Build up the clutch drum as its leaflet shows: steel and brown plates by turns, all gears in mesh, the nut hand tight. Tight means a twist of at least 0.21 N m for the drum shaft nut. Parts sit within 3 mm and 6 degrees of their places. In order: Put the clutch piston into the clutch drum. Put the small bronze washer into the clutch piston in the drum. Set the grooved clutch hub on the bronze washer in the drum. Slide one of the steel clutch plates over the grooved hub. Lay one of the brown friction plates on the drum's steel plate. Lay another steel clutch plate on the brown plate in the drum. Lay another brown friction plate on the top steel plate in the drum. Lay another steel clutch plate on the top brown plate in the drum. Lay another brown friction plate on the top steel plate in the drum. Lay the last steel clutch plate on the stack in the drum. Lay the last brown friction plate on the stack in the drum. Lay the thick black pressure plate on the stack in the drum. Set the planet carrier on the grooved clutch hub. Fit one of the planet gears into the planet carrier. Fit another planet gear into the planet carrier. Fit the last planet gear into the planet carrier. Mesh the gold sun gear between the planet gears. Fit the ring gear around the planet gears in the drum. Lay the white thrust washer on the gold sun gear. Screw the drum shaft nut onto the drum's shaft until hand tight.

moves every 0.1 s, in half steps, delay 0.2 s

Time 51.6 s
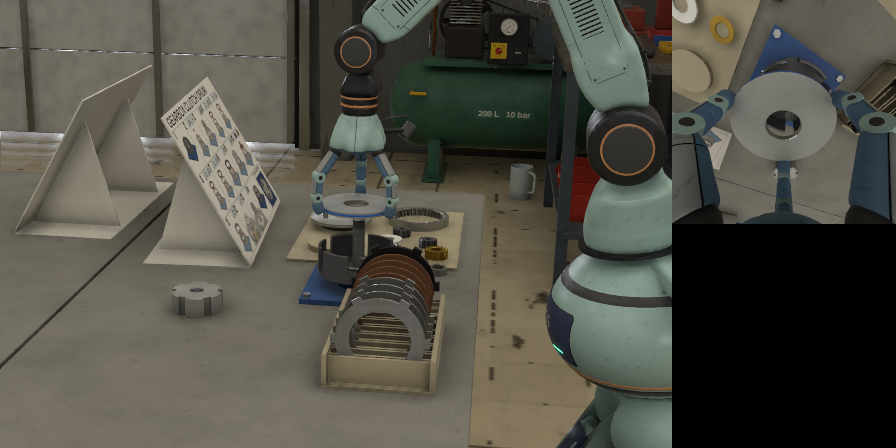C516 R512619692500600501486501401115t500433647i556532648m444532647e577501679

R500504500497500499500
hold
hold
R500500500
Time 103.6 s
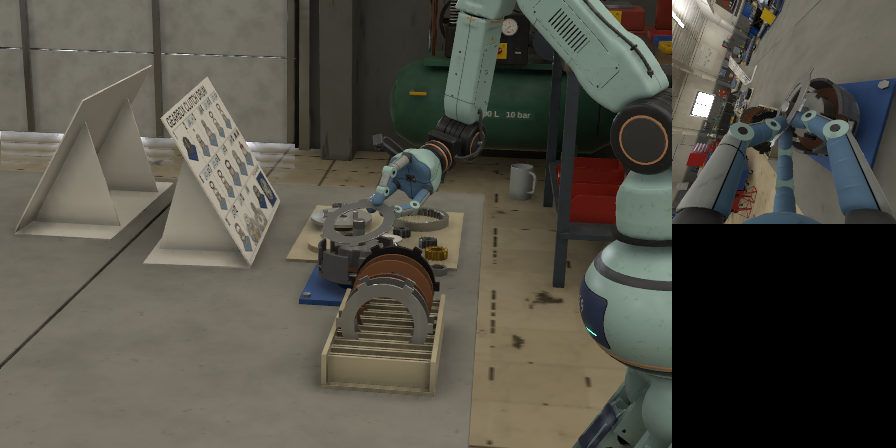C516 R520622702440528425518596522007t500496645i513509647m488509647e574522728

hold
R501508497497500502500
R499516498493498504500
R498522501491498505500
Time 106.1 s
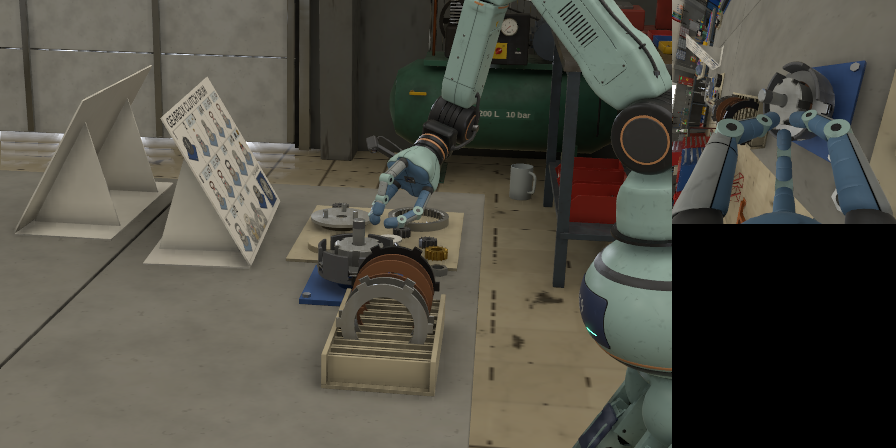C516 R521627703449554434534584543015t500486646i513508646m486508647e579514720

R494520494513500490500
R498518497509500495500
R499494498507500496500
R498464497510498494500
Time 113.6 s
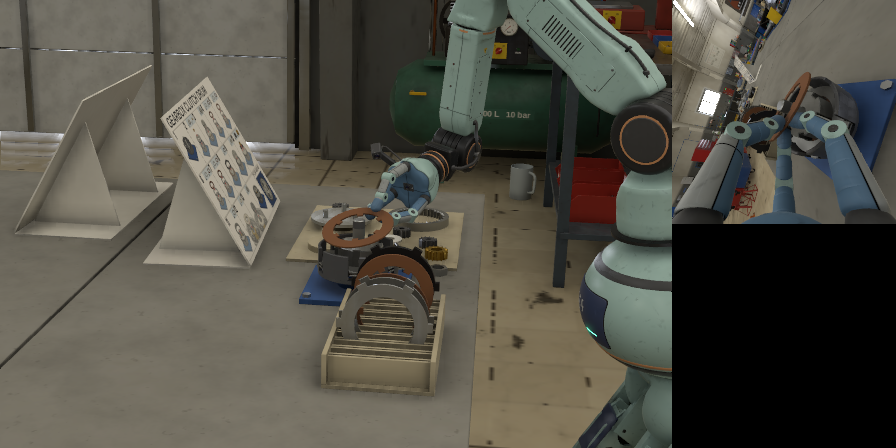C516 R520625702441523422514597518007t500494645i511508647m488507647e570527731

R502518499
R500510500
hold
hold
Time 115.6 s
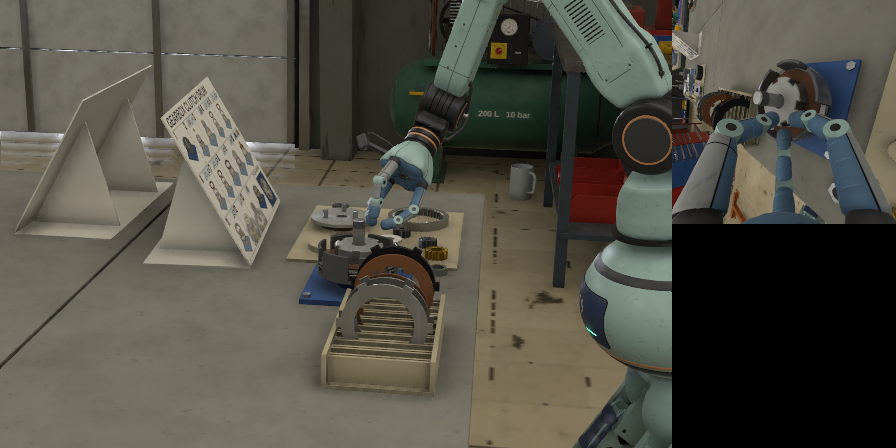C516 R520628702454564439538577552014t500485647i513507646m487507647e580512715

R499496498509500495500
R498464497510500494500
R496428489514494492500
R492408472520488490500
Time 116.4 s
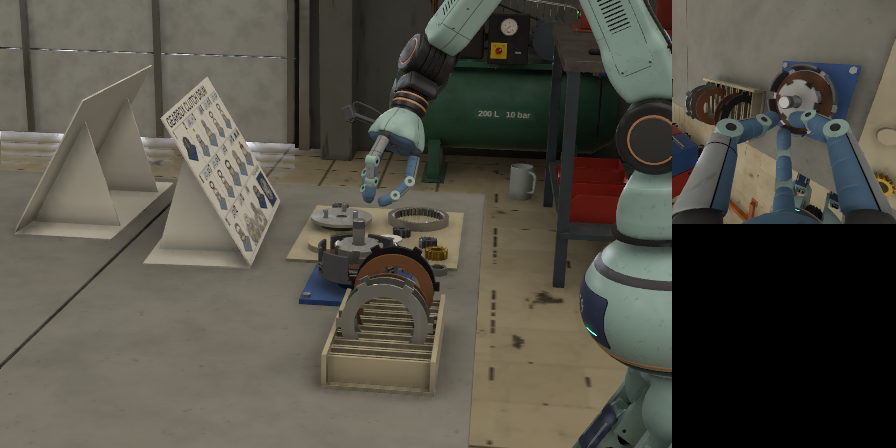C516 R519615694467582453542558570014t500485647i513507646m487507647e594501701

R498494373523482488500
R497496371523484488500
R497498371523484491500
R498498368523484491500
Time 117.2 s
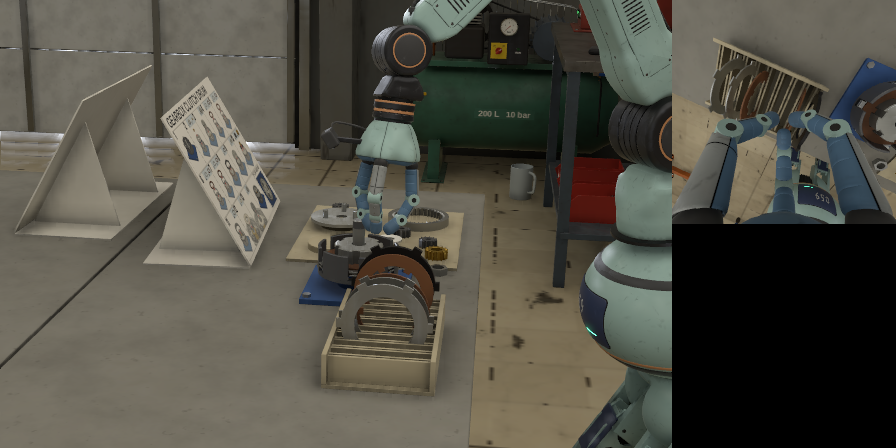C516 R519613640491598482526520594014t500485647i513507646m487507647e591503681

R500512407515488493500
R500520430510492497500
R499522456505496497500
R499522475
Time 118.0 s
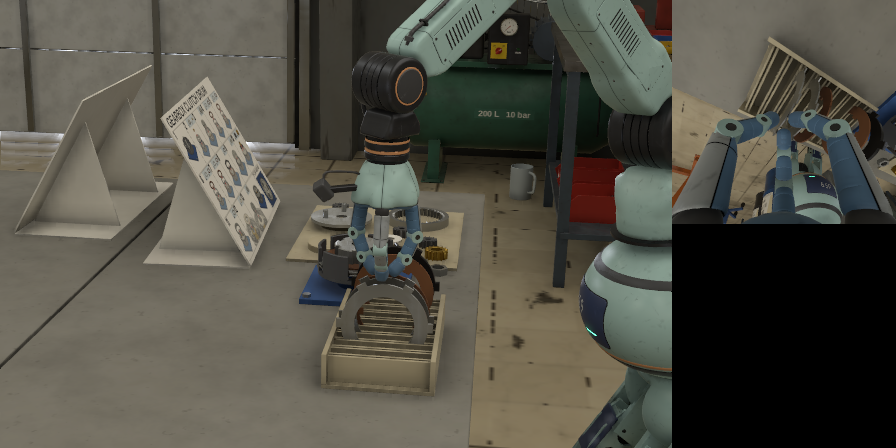C516 R520618610500600500515500599014t500485647i513507646m487507647e579517660

hold
R505516504
R506532506
R505534504
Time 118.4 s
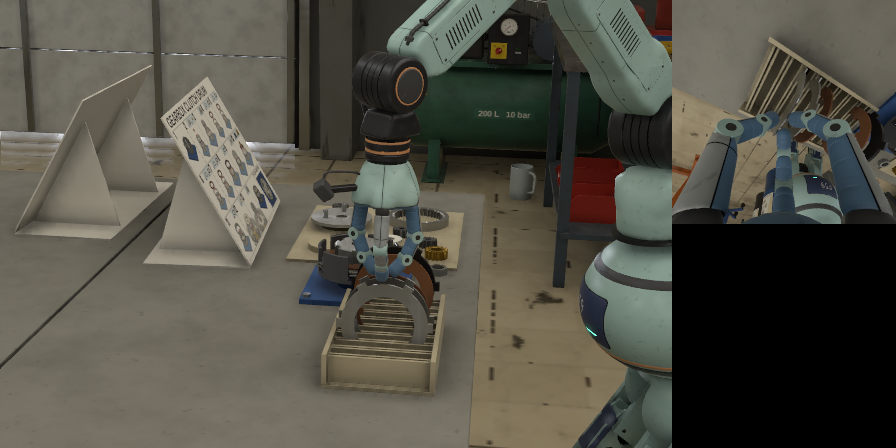C516 R520618610500600500515500599014t500485647i513507646m487507647e579516660

R501528502
R501516502
hold
hold
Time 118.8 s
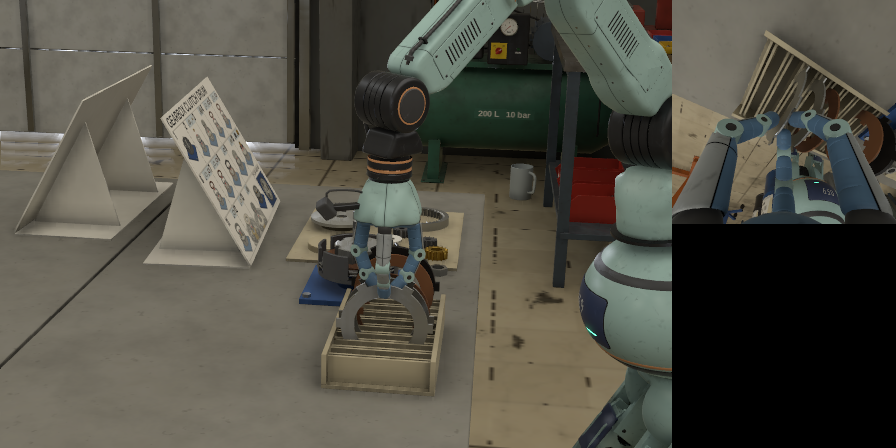C516 R520625611500600500515500599014t500485647i513507646m487507647e577518659

hold
R500500500500498500500t500514496i499499501m501499500
hold
hold
Rt500512494i498498499m502498499
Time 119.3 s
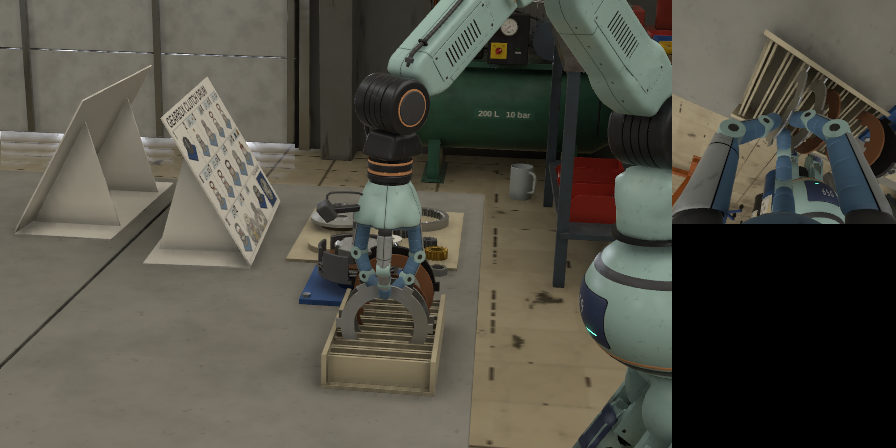C516 R521625611500600500514500599010t500491645i513507647m487507647e577518659

Rt500516491i498496498m503496498
Ri497494497m503494497
Ri497491496m503491496
Ri497488495m504488495
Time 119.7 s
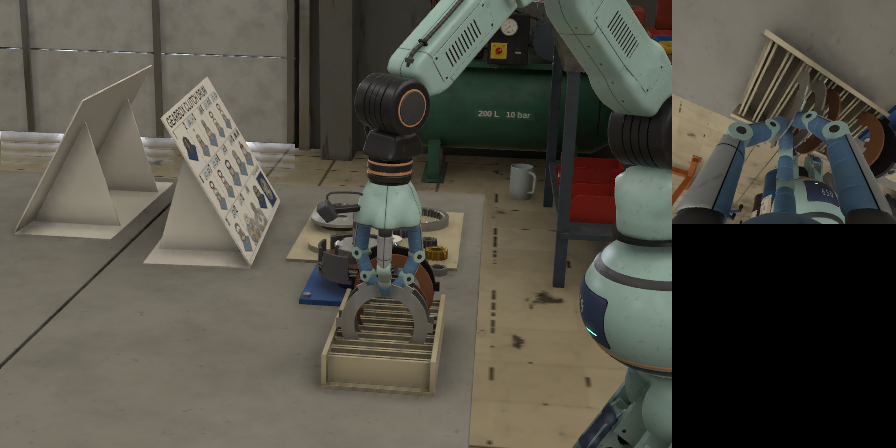C516 R521625611500600500514500599008t500496644i512510647m488510648e577518659

Ri497485494m504485494
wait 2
R499480498
R499456498
R500424500
R501396502
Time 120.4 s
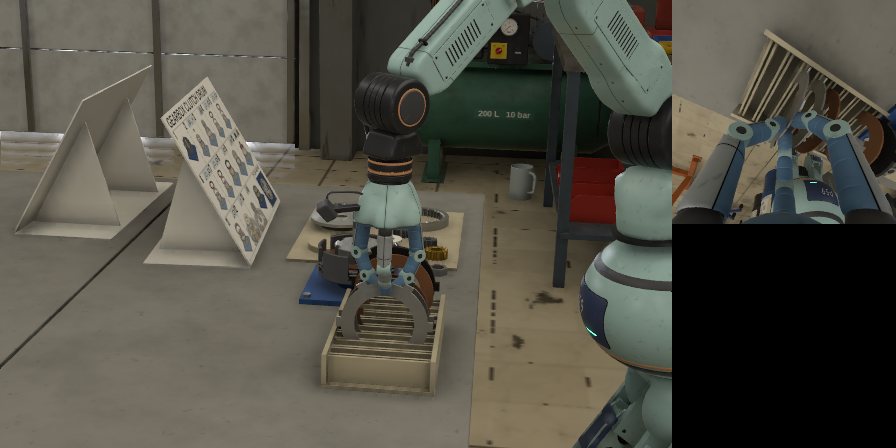C516 R520624611500600500514500599007t500496645i512508646m488508646e578518659

R500378504498502501500
R500384516495504503500
R502420555482508509500
R504462596466512513500
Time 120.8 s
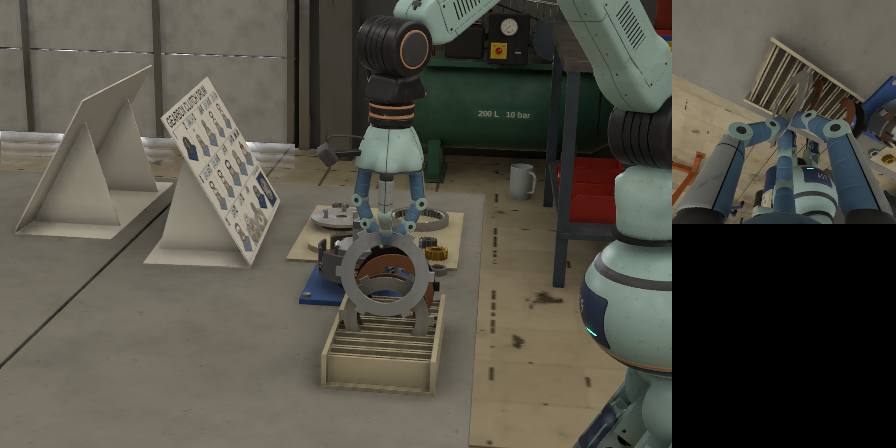C516 R520603611499600499514501599007t500496645i512508646m488508646e584511664

R504488619459516518500
R504504623457516519500
R503516622457516519500
R504522619457516519500
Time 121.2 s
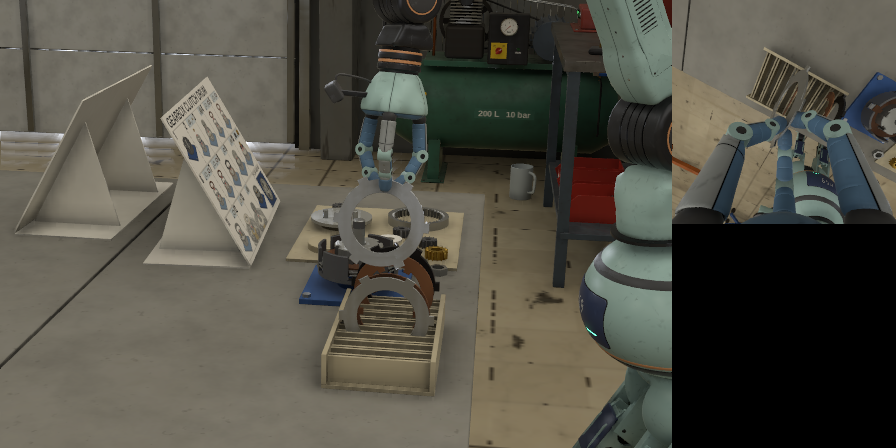C516 R520592628489597478522524595007t500496645i512508646m488508646e598500681

R505526621457516519500
R506530618459516518500
R505536616460516519500
R501542614459516520500
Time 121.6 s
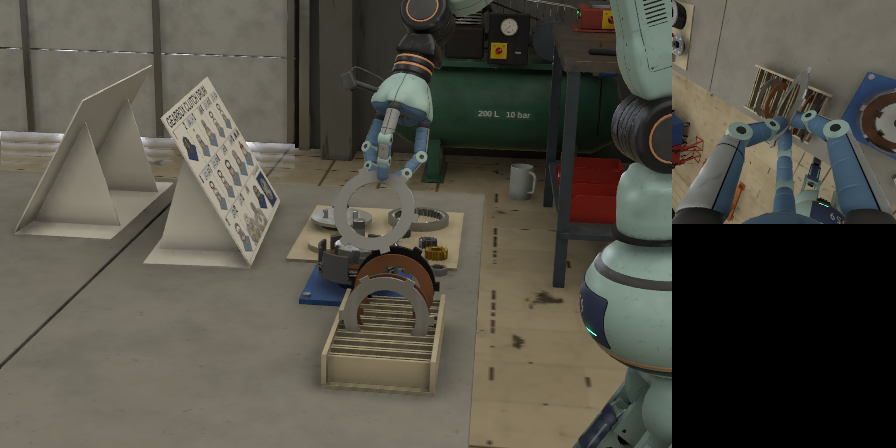C516 R521596653473582450527556578007t500495645i512508646m488508646e609496691

R501548614457518521500
R502554616457518521500
R502556608460516519500
R501558599464514517500
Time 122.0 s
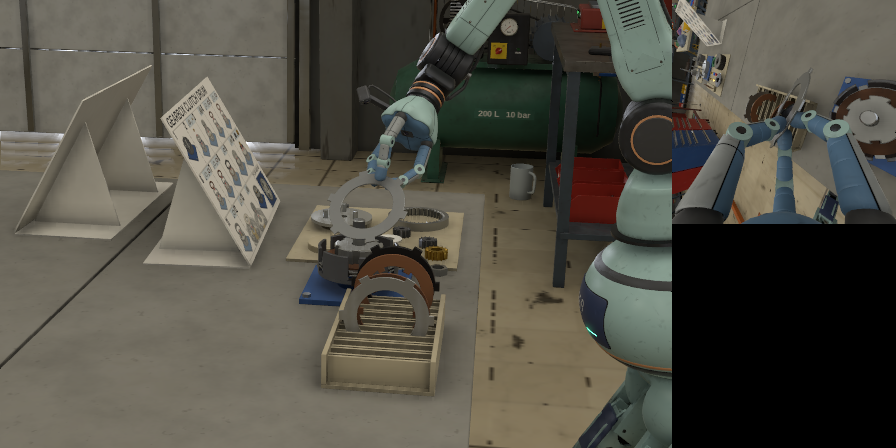C516 R521604678454557432525582552007t500495645i512508646m488508646e598500699

R502556573472510512500
R503554547482506509500
R502544522490504506500
R500532507497502502500
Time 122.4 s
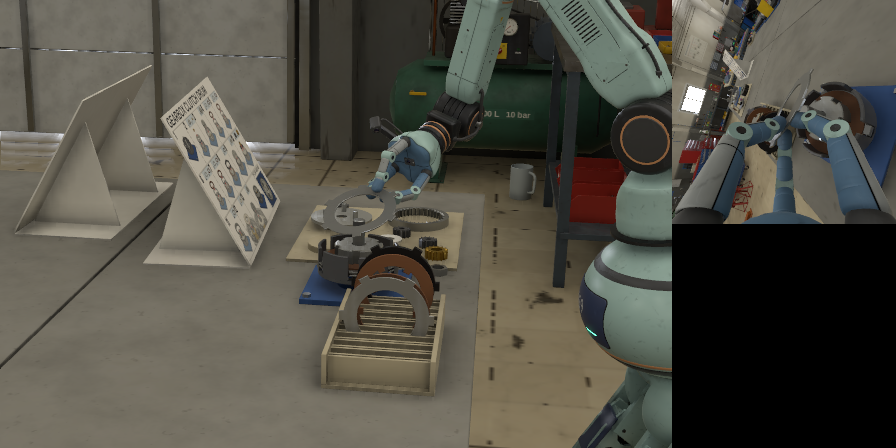C516 R520615699441532426519595526007t500495645i512508646m488508646e579515721

R500518500
hold
hold
hold
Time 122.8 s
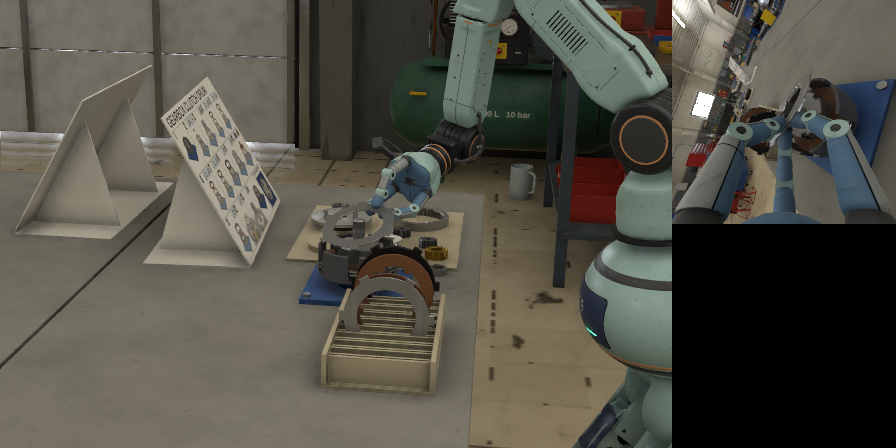C516 R520623702439528425517596522007t500495645i512508646m488508646e573523728

R502506499495500503500
R502514499492500507500
R500522500491498508500
R500526500491498505500
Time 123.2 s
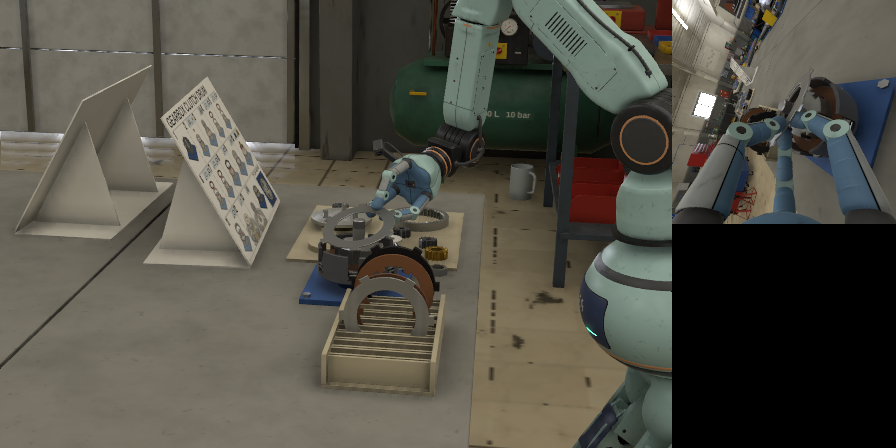C516 R520623702439525425516597520007t500495645i512508646m488508646e572524729

R502526499495500503500
R502520499
R502514499498500501500
hold
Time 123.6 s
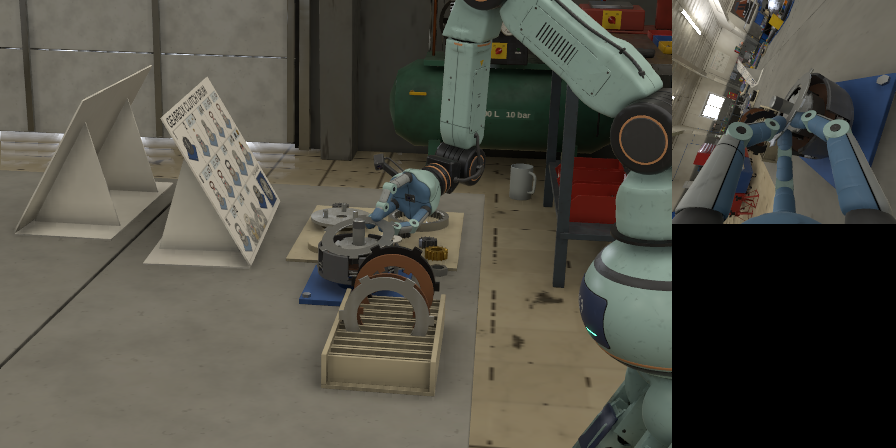C516 R520629702439520424512598515007t500495645i512508646m488508646e568531733

hold
hold
R500498500t500507496i500499500m500499500
R501498502t500499500i499500500m501500500
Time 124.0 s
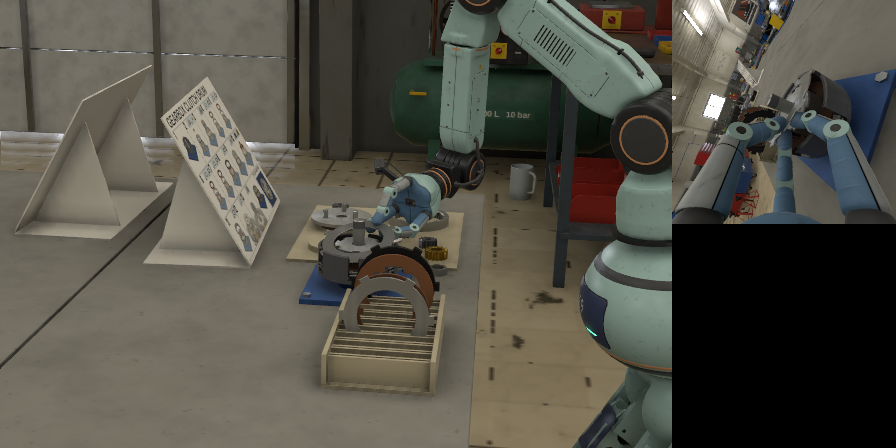C516 R520630702439519423512598515007t500495645i512508646m488508646e567533734

R508496509t500498500i502501500m498501500
R515496517t500497500i503499500m497500500
R516492519505500497500
R512488516509500492500
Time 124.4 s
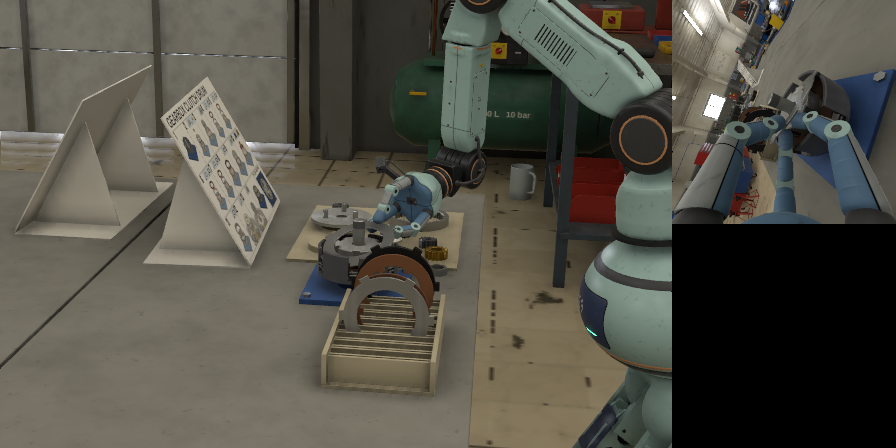C516 R521629703439519423512598515011t500493646i513510646m487510647e567533735

R505478509520498483500t500495501i500499500m501499500
R497466499532498476500t500494501i498498500m502498500
R485448483539492476500
R475434466542486477500
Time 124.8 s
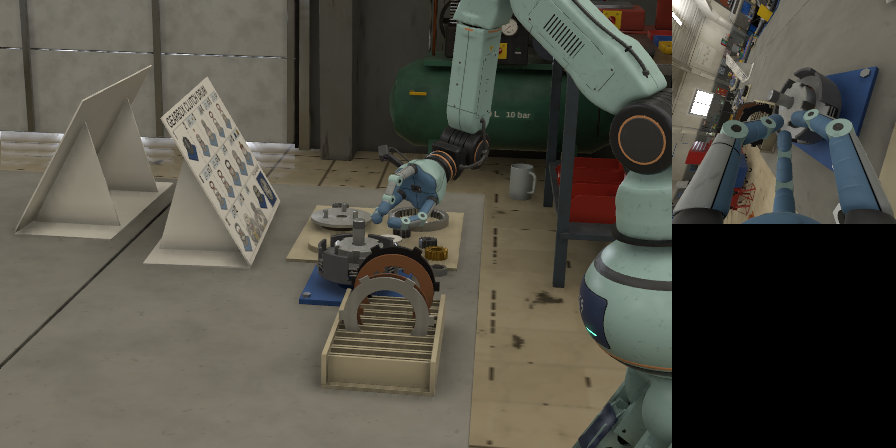C516 R523626706441533426521594526014t500490646i515509647m485509647e573526733

R475440447545482478500t500498500
R484454430546480479500
R494474417545480482500
R503486407544480483500
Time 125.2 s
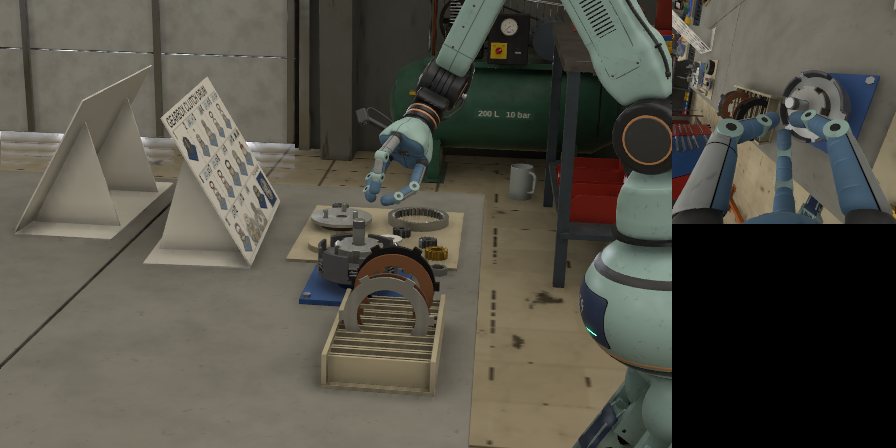C516 R520615697457564436530577556014t500485646i513508647m487508647e587507711

R505492404543480481500
R504494402543482481500
R504494402543482481500
R506494401543480481500
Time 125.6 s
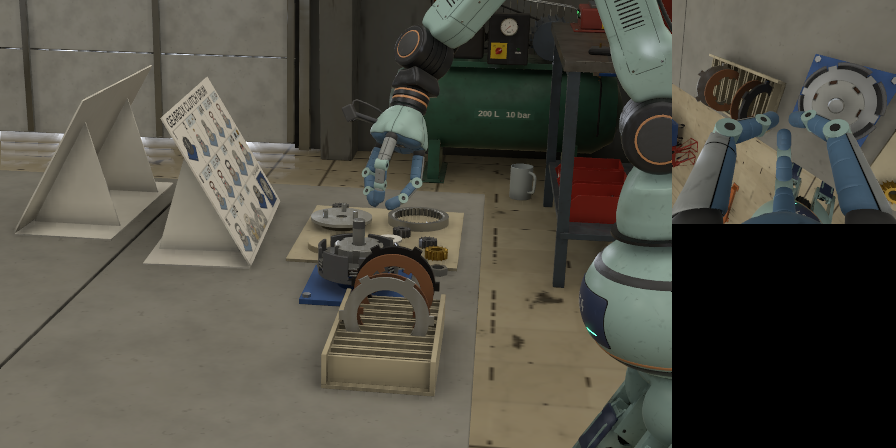C516 R521613677476586456528550582015t500485646i513508647m487508647e598500696

R505496404543482481500
R505502411539484484500
R505510420533488485500
R505520434523490488500
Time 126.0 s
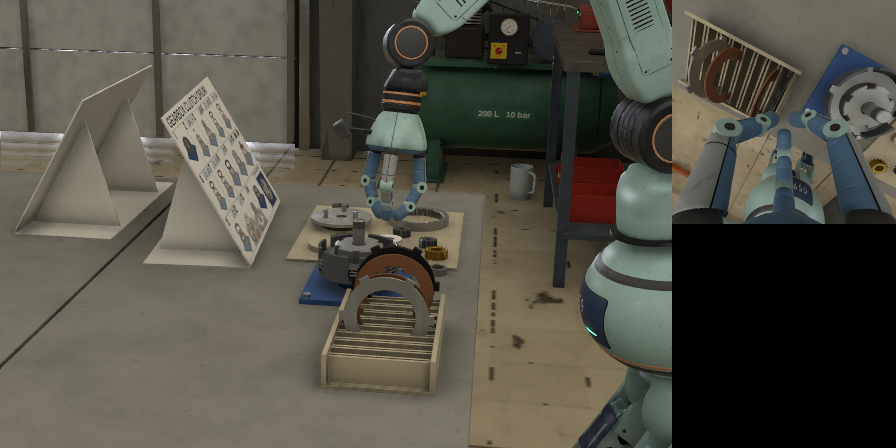C516 R523612657492598484520517596015t500485646i513508647m487508647e597500688

R504524456513494495500
R504524476505498497500
R502514492
R501506497
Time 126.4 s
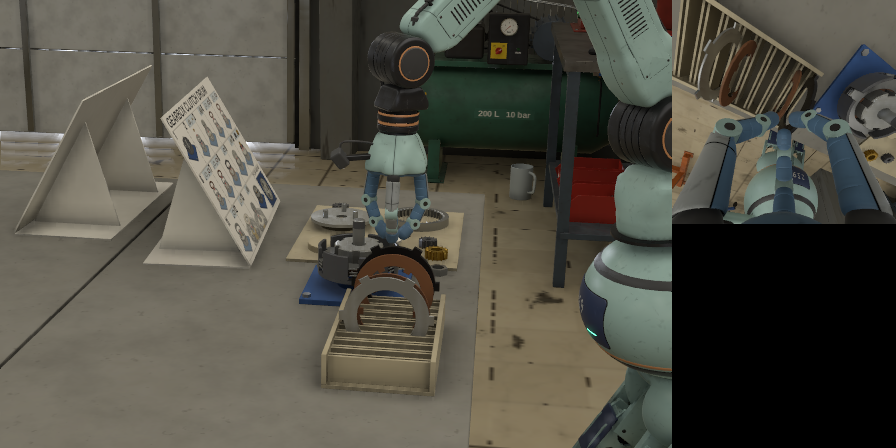C516 R525617645499600500514501599015t500485646i513508647m487508647e589505678

hold
hold
hold
R502518503
R505534504
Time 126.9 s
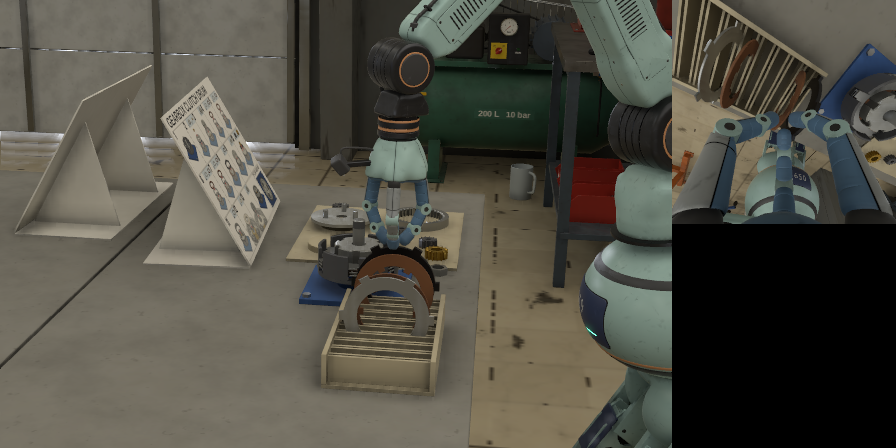C516 R525618645500600499515501599015t500485646i513508647m487508647e588505677

R502538503
R501530502
R501520502
hold
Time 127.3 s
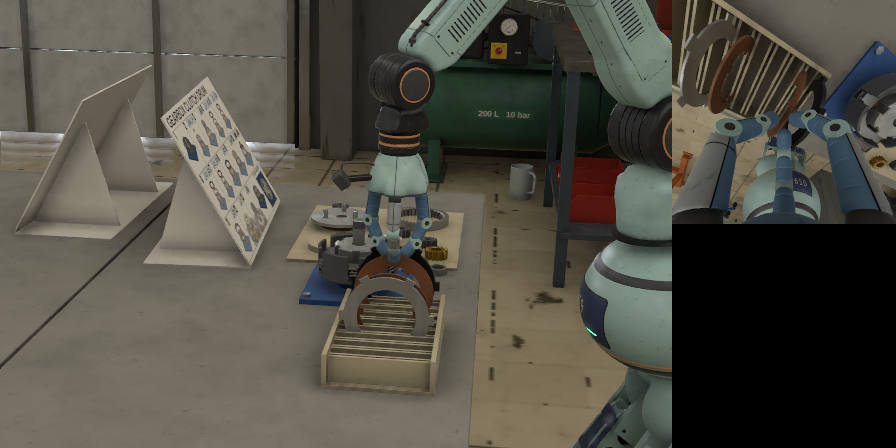C516 R525624645500600500515500599015t500485646i513508647m487508647e585507677

R500500500
hold
Rt500511498i499499500m501499500
hold
hold
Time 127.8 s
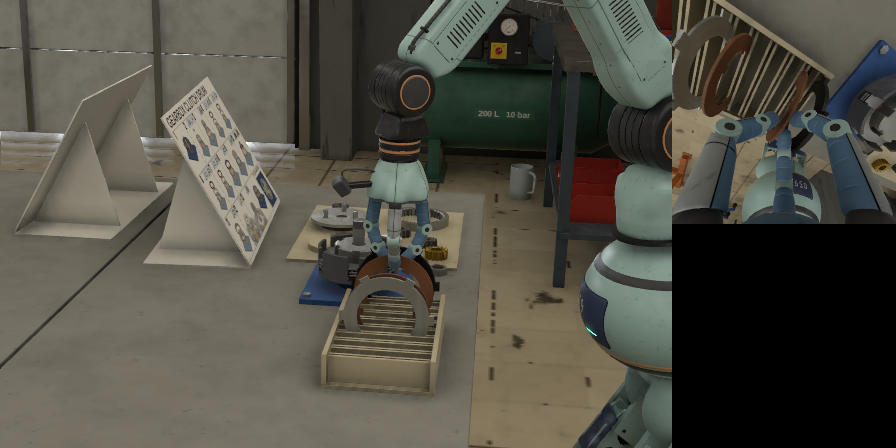C516 R526626645500600499515501599014t500485646i513508647m487508647e584508676

Rt500507499m501499500
Rt500510497i498497499m502497499
Rt500512495i497495499m503495498
Rt500512493i497493498m503493497
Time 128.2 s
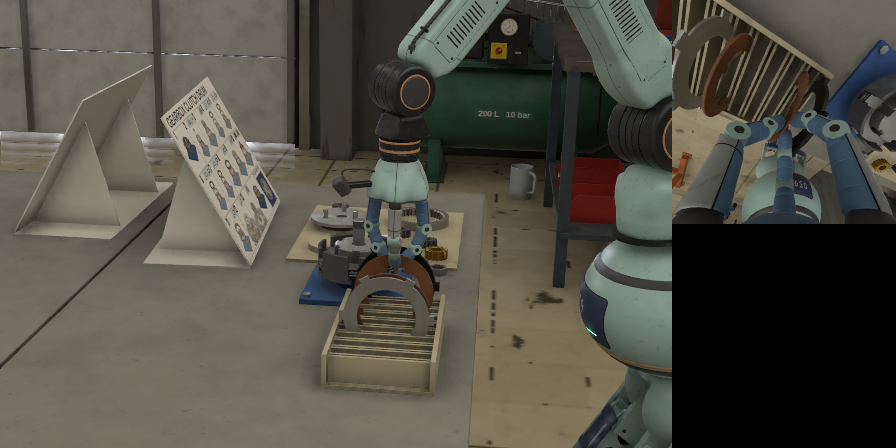C516 R526626645500600499515501599009t500493646i512509647m487509647e584508676

Rt500512492i496490497m504490496
Rt500511492i496488497m504488496
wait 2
R500480500
R500456500
R500424500
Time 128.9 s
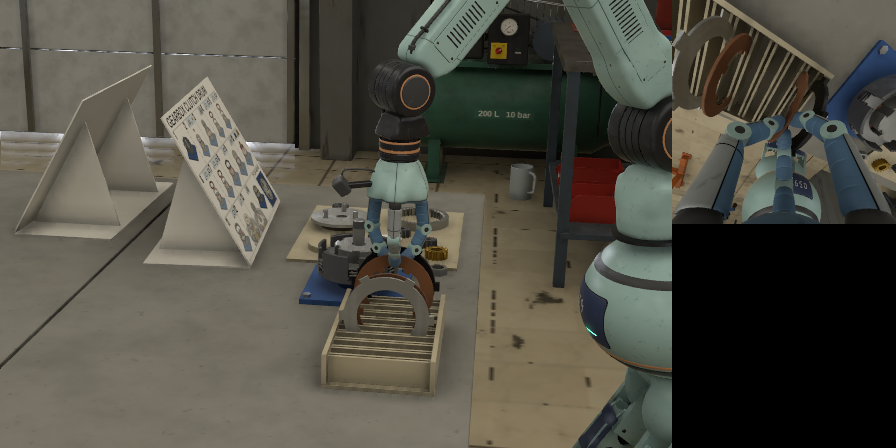C516 R525626645500600500515500599007t500493646i512507648m488507647e584508676

R500398500
R499380503
R501382509497502502500
R499414533482506509500
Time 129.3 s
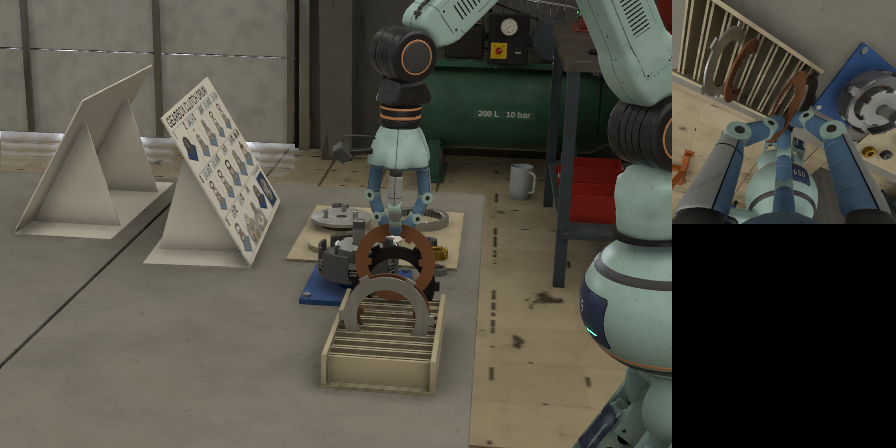C516 R525611646500600499515501599007t500493646i512507648m488507647e592503679

R498454559466512513500
R497484576458516516500
R496504579457516519500
R496516575457516519500
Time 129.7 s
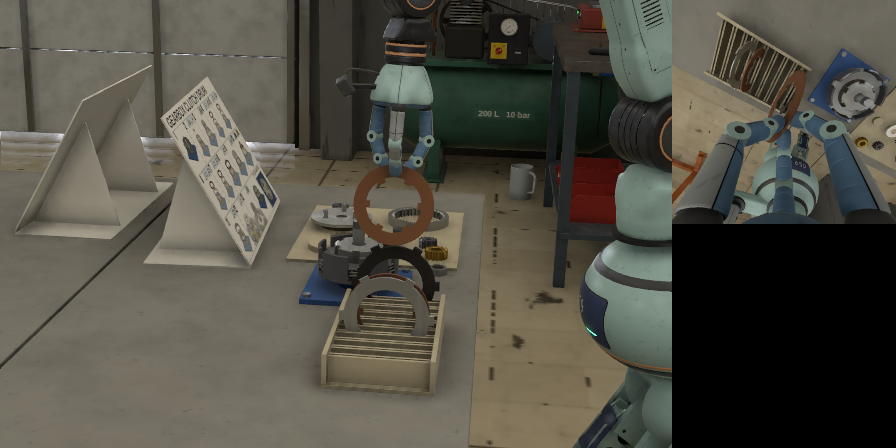C516 R525592652494599486519515597007t500493646i512507648m488507647e604498687

R497522576457516519500
R497526576457516519500
R499530575457516519500
R498536574456516520500
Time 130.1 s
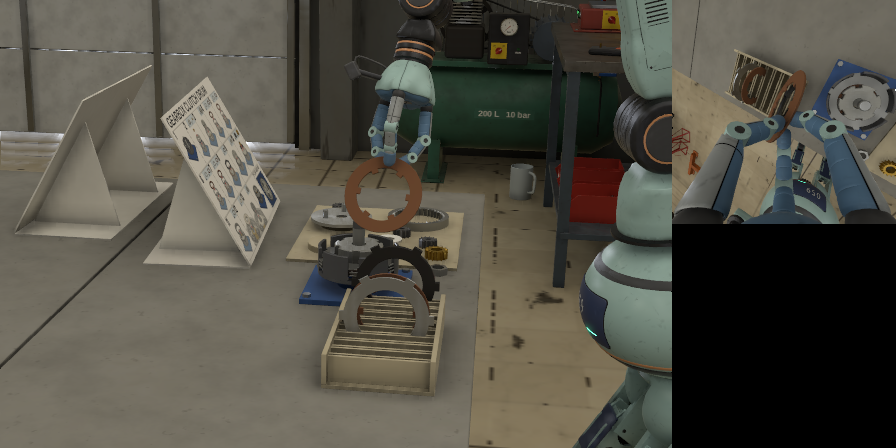C516 R524594667478587457526548584007t500493646i512507648m488507647e612496692

R497540572457516521500
R494548571457516521500
R496554570457516519500
R496556568459516518500
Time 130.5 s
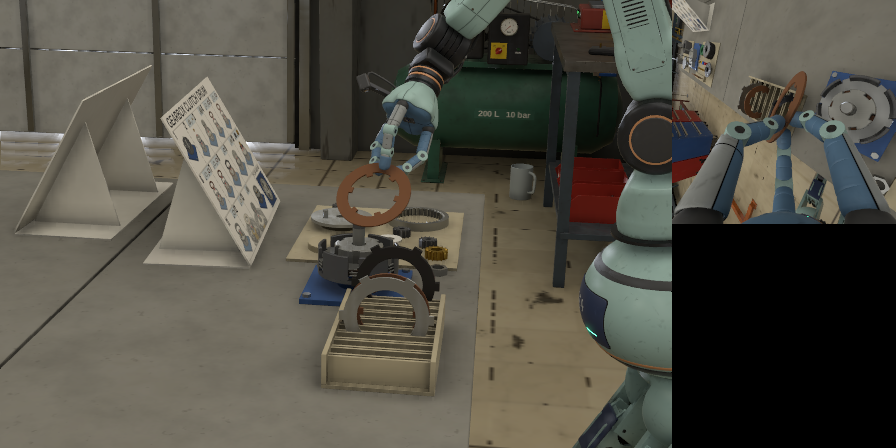C516 R522601683460565435526576560007t500493646i512507648m488507647e602498698

R497558560462514518500
R498560548470510516500
R499556533480508510500
R499544514489504504500
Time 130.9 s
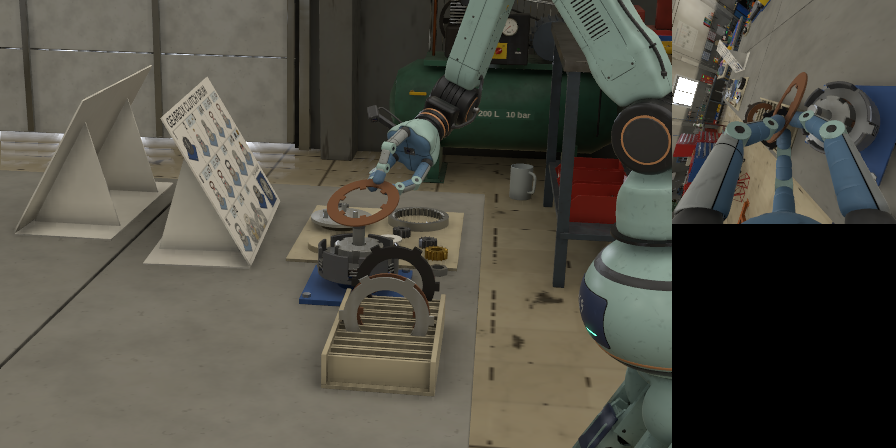C516 R520612697445536425519593531007t500493646i512507648m488507647e582511718

R502534503
R502518499
hold
hold
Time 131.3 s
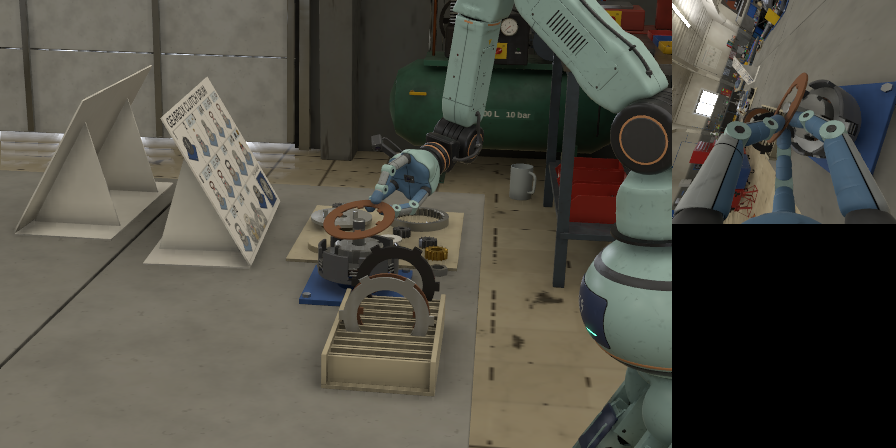C516 R520622702440526424516597520007t500493646i512507648m488507647e573523729

R500500500
R500502500
R500508500499504503500
R501518497496508505500
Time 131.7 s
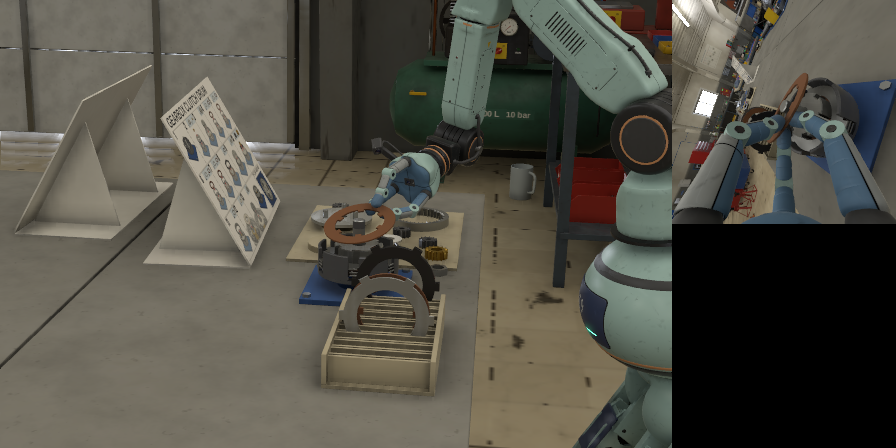C516 R520622702440526424516597520007t500493646i512507648m488507647e573524729

R501526497496506505500
R501528497498504504500
R502524499
R502520499
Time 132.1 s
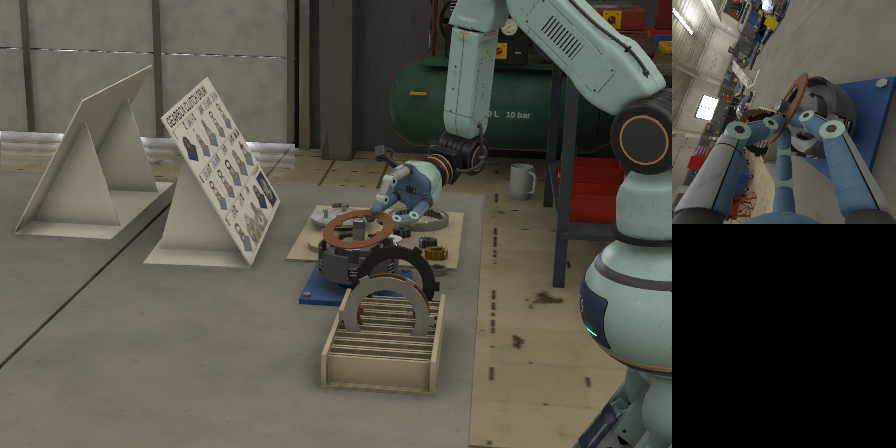C516 R520626702437523426514597518007t500493646i512507648m488507647e570527731

R500510500
R500504500
hold
hold
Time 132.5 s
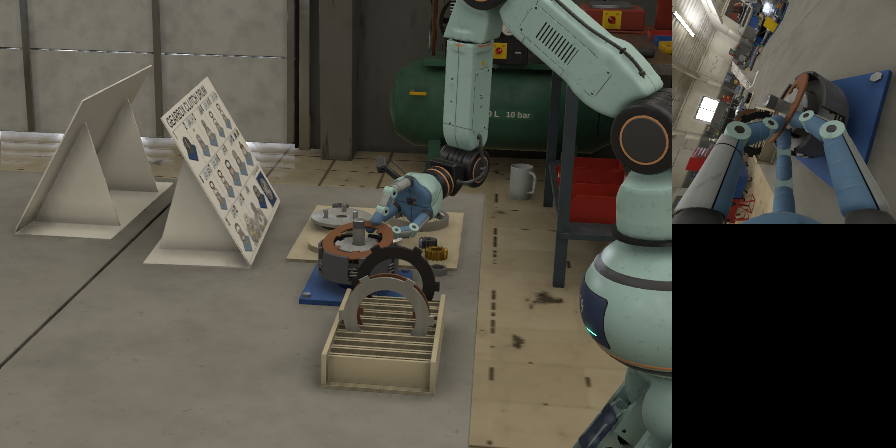C516 R520630701436522426514597518007t500493646i512507648m488507647e567531733

Rt500502499i500500499m501500500
R501498502t500501500m501500500
R508496509t500499500i501500500m499500500
R515494517t500498499i503500500m497500499
R518492517503500498500t500497499i503501500m496501499
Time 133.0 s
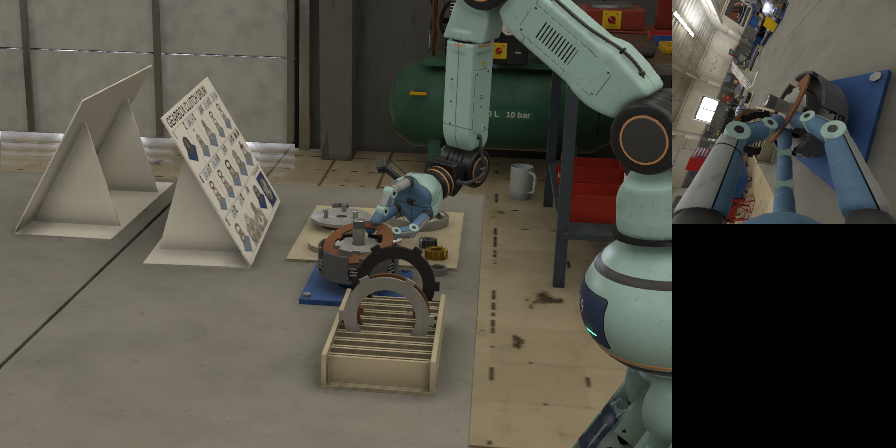C516 R520630702436522426514597518009t500492646i512508648m488508647e568531733

R514486515509500492500i503501500m497501500
R505470504519500481500
R496454489530498473500t500497501i500499500m502499501
R481436465538490475500t500497501i498499499m502499500
